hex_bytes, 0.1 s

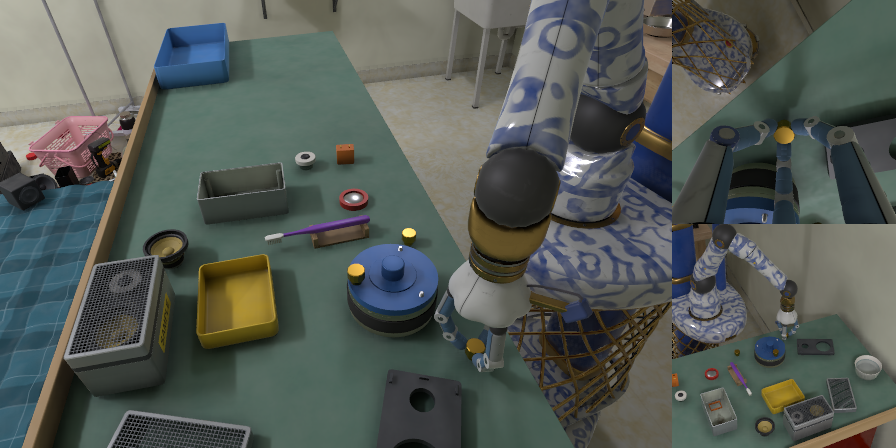R 161 503 335, 1 100 -1, -83 0 -55, 19, tips 0 -17 146, 15 9 146, -15 9 146. Base. Camera 1413, -3 65 76, 100 4 0

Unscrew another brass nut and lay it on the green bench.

800800800800800800F7C800800800800800800800800800800800800
